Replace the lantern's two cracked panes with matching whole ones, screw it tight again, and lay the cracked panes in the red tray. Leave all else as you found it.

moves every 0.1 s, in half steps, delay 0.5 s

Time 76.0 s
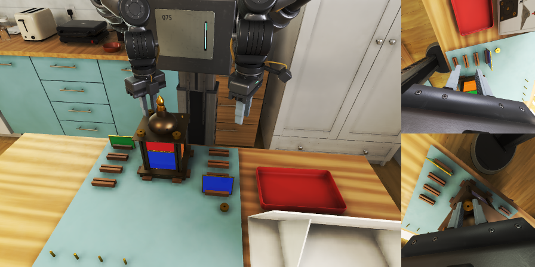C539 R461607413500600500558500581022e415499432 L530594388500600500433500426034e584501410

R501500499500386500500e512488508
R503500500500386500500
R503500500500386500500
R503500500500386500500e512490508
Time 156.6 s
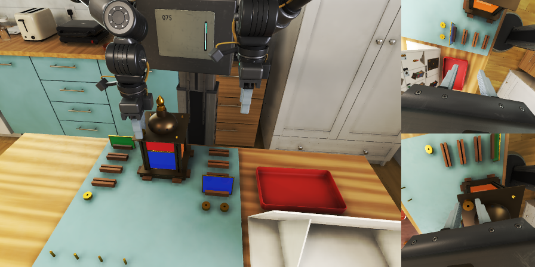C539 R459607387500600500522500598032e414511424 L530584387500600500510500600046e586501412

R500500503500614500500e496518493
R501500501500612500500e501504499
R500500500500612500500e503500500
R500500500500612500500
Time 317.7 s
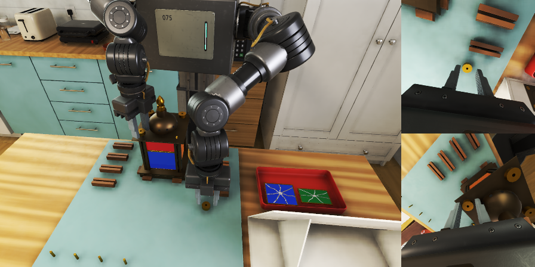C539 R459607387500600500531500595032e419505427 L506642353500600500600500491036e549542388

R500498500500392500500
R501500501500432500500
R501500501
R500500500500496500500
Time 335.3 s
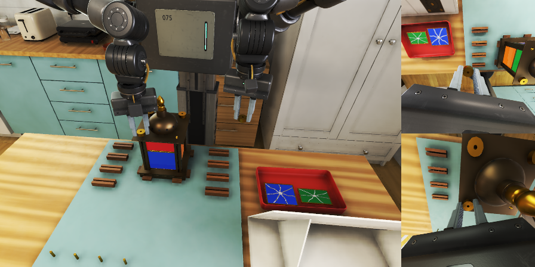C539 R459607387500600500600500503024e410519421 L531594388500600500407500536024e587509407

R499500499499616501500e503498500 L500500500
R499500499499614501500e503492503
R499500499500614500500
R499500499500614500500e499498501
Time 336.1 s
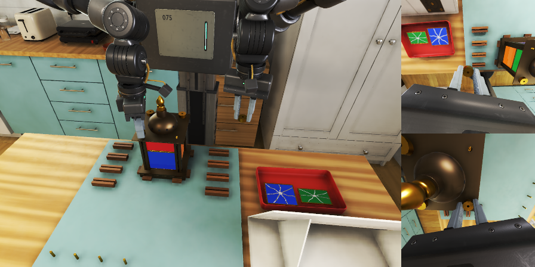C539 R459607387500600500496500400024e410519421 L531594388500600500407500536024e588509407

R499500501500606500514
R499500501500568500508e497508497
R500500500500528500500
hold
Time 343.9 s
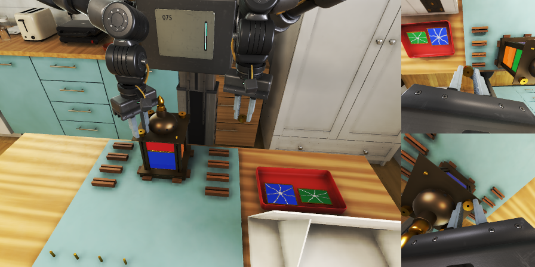C539 R459607387500600500426500433023e410519421 L531594388500600500407500536024e588509407

R500500500500530500500
R500500500500520500500e506490503
R500500500500516500500
R500500500500498500500
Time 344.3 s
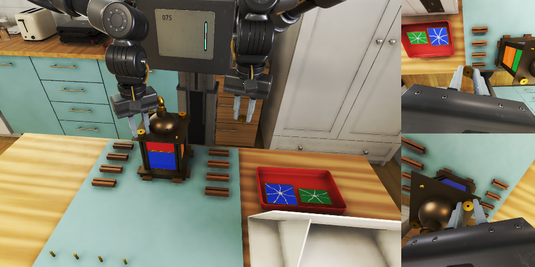C539 R459607387500600500410500456023e410521420 L531594388500600500407500536024e588509407

hold
R500500500500496500500
hold
hold
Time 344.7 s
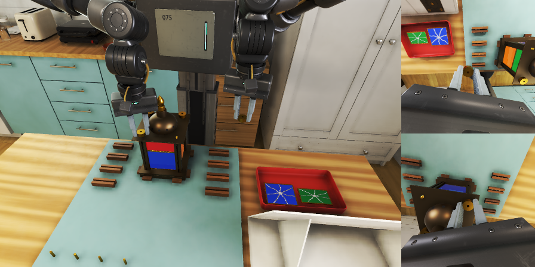C539 R459607387500600500403500474023e411519421 L531594388500600500407500536024e588509407

R500500500500500500515
R500500500500500500509
hold
hold
hold
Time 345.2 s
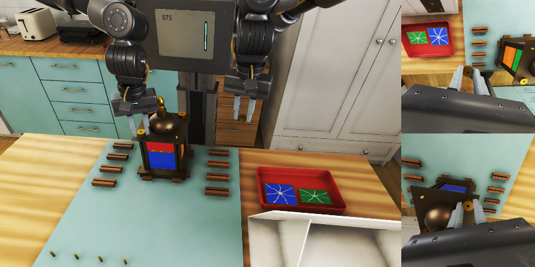C539 R459607387500600500404500472023e411519421 L531594388500600500407500536024e588509407

hold
hold
R499484501 L480498498500502500500
R496470502 L459498494500506500500
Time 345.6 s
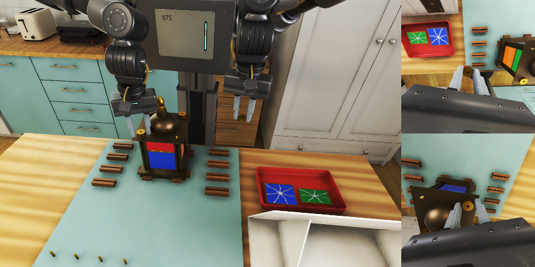C539 R459608387500600500404500472032e411519421 L531594388500600500407500536024e588509407

R479460502500492500500 L432496488500510500500
R458460504500484500500 L410494484500512500500
R432466508500474500500 L396494482500512500500
R415478511500466500504 L389494481500514500500e395490486
R411482518500462500500 L391494482499514501500
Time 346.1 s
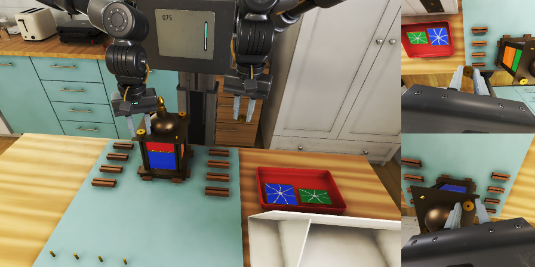C539 R459605387500600500404500472032e410517422 L528594387500600500407500537024e584508406

R417480527500462500523 L396494485497514500500
R429478535500464500500 L414504495499510501500
R436478542501466501529 L435514508499508501500
R442478547501466501500 L461520512
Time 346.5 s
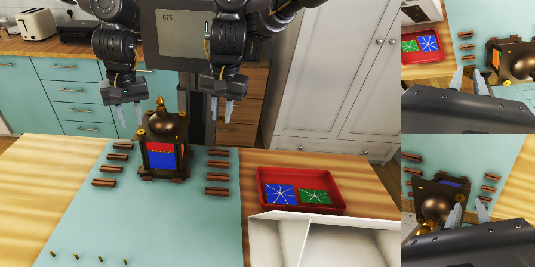C539 R449598388500600500409500459032e400512427 L510593384500600500410500544024e564507401

R446476551501466501528 L479518513
R446476554500466500500e448476555 L490512510
R449476551500468500516 L496506507
R457480542500472500500 L499502504
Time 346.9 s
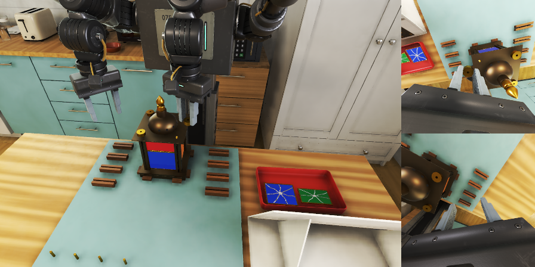C539 R432594394500600500423500436065e386508435 L490593382500600500415500552024e546508400

R468486531501480501500
R483494515501490501500
L501500499
hold
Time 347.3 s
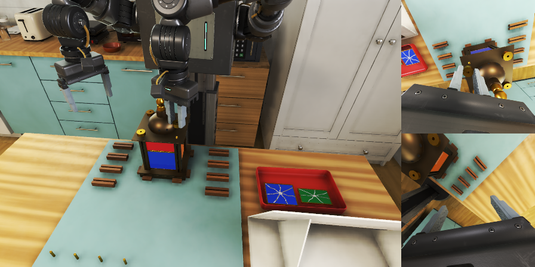C539 R421589404500600500441500419107e374504447 L485597384500600499415500553024e544510400

hold
hold
hold
L500510500
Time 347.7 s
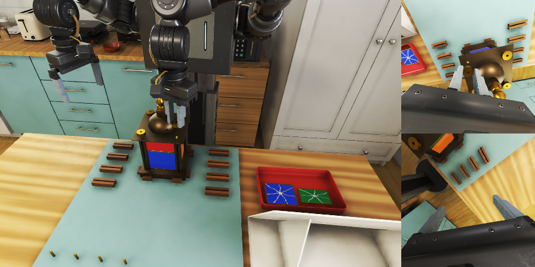C539 R415587410500600500452500412110e370503451 L485597385500600499415500553024e544510399

L499522499
L499532499
L499534499e493516493
L500528500
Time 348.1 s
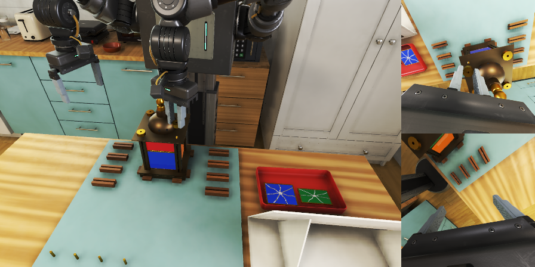C539 R415587410500600500452500413110e371503451 L485597385500600499415500553024e543510399

L500518500
L500512500
L500510500
L500506500
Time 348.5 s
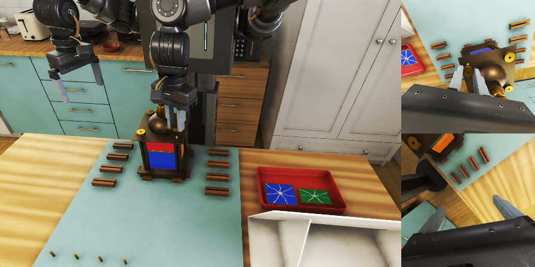C539 R415587410500600500451500413110e371503451 L485603384500600499415500553024e542514398

hold
hold
L500502500500546500500
L500502500500590500500
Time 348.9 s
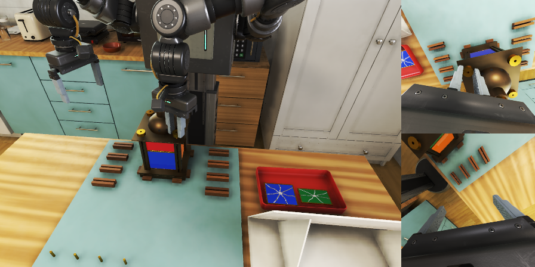C539 R415587410500600500451500413110e371503451 L485606384500600499415500553024e542516397

L500502500500610500500e490478513
L500502500500612500500
L500502500499614499500
L500502500499614499500e488478513
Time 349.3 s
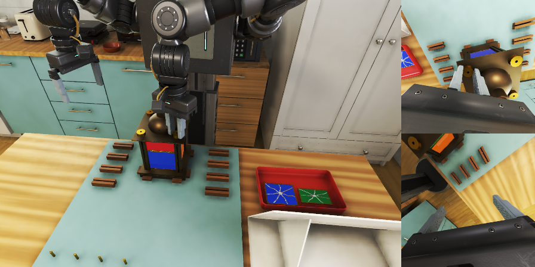C539 R415587410500600500451500413110e371503451 L485606384500600499422500563024e542515397

L500502500500612500500
L500502500500612500500
L500502500499614499500e488478516
L501502499499614499500
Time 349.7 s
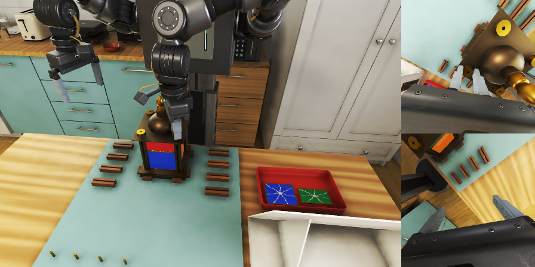C539 R415587410500600500451500413110e371503451 L484606384500600500491500600024e540511400

L501502499500612500500
L501502499500612500500e497492506
L501502499499614501500
L501502499499614501500e501502499
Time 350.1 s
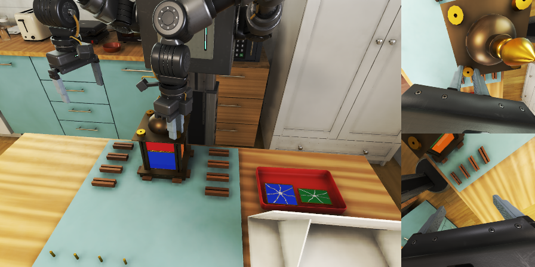C539 R415587410500600500451500413110e371503451 L485606385500600500566500575024e538507402

L501502499500612500500
L500502497500612500500e500504497
L500502497499612501500
L500502497499612501500e503504497
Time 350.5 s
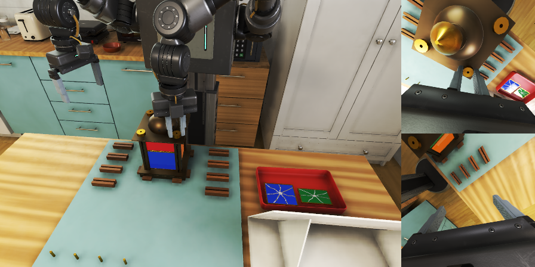C539 R415587410500600500451500413110e371503451 L485606385500600500600500502024e537504404

R500500500 L499502499499612499500
L499502499500612500500e501506496
L499502499500614500500
L499502499499614501500e504506496
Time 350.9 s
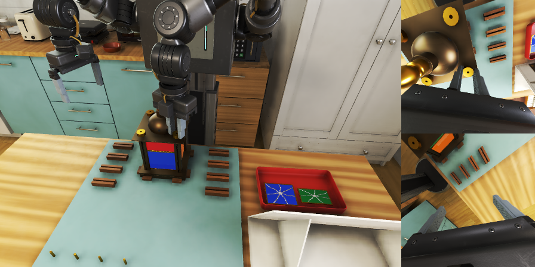C539 R415587410500600500451500413110e371503451 L485606385500600500570500429024e537504405

L499502499499614501500
L499502499500614500500e501502499
L499502499500612500500e499502499
L499502499500612500500
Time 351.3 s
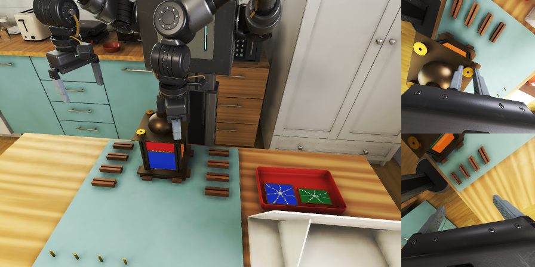C539 R415587410500600500451500413110e371503451 L485606384500600500487500401024e537504405

L499502499500614500500
L500502500500606500514
L500502500500568500508
hold
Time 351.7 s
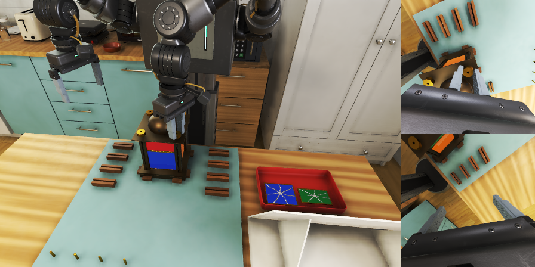C539 R415587410500600500451500413110e371503451 L485606384500600500419500442024e537504404

hold
hold
hold
L499498501499492501500
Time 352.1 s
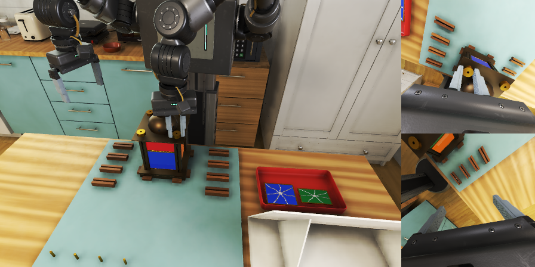C539 R415587410500600500451500413110e371503451 L485606384500600500400500497032e535502407

L499500501500454500500
L500500500500414500500
L501500499500392500500
L501500499500386500500
L500500500500386500500e511518486
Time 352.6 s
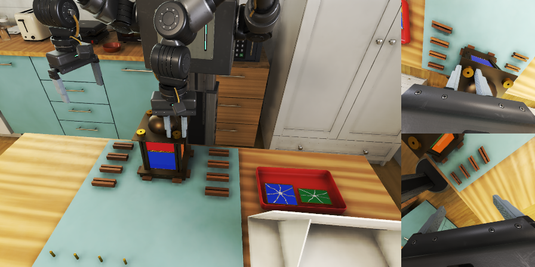C539 R415587410500600500451500413110e371503451 L485606384500600500400500497032e535502407

L500500500500386500500
L500500500500386500500
L500500500500388500500
L500500500500386500500e508518488
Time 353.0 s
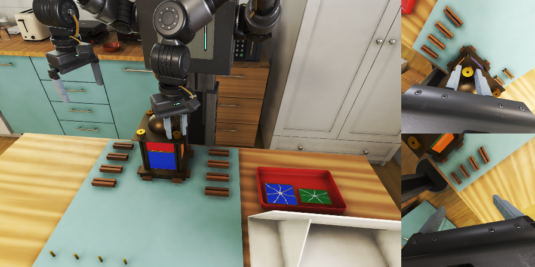C539 R415587410500600500451500413110e371503451 L485607384500600500419500441032e537506403

L500500500500388500500
L500500500500386500500
L501500501500388500500
L501500501500386500500
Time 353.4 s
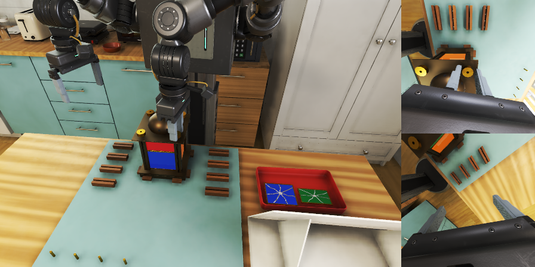C539 R415587410500600500451500413110e371503451 L485607384500600500499500400032e540510400

L500500500500388500500e504516493
L500500500500386500500
L500500500500386500500
L500500500500386500500e500504497
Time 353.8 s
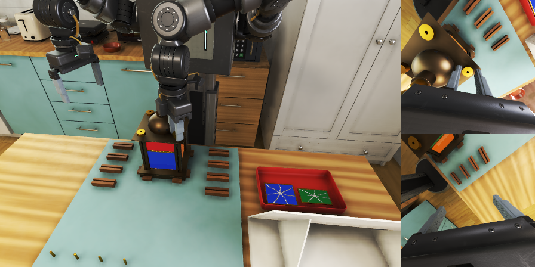C539 R415587410500600500451500413110e371503451 L485606384500600500565500424032e542514398

L500500500500386500500e497498500
L499500501500388500500e497494503
L500500503501388501500e499498501
L501500501500386500500
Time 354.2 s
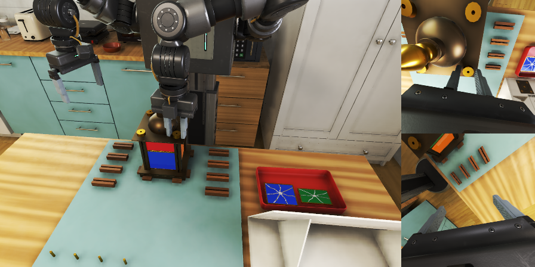C539 R415587410500600500451500413110e371503451 L485606384500600500600500496032e543518396

L500500500500386500500e499498501
L500500500501388501500
L500498500501386501500e499496501
L501500501501386499500e499496501
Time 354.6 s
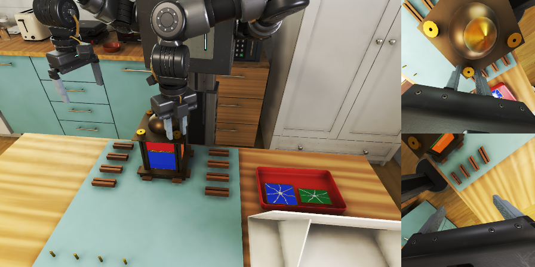C539 R415587410500600500451500413110e371503451 L484607384500600499571501570032e543518396

L500500500500386500500
L500500500500388500500e504514493
L500500500500394500500e500500500
L500500500500432500500e497488506
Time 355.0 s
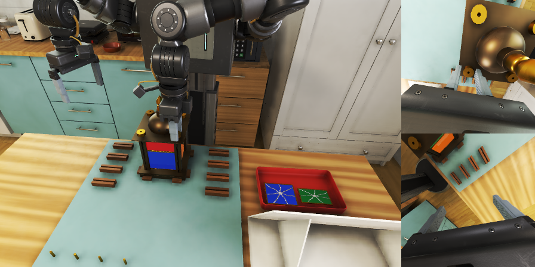C539 R415587410500600500451500413110e371503451 L484607384499600499497500600032e543518396

L501500501500474500500
hold
L500500500500500500483
hold
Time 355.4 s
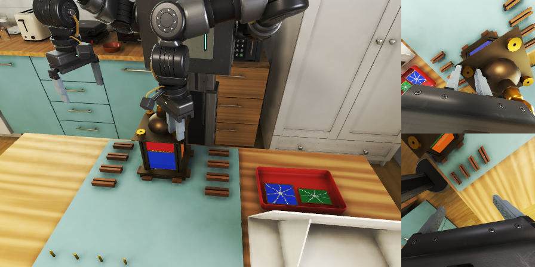C539 R415587410500600500451500413110e371503451 L485606384500600499425500566032e543519395

L500500500
hold
hold
hold
